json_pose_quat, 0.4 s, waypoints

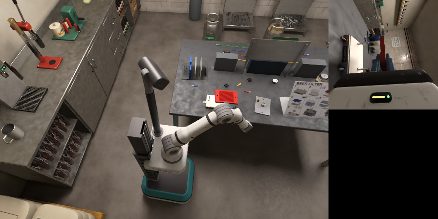R 415 403 175, -64 77 -1, 3 4 100, 14. Base. Camera 181 -501 1493, -14 51 -85, 98 17 -6
{"arm": {"position": [0.415, 0.403, 0.175], "rotation": [0.254, 0.226, -0.674, -0.656], "gripper": 0.014}, "base": [0.000, 0.000, 0.000]}

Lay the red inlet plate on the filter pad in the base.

{"arm": {"position": [0.425, 0.400, 0.166], "rotation": [0.234, 0.230, -0.669, -0.667], "gripper": 0.000}}
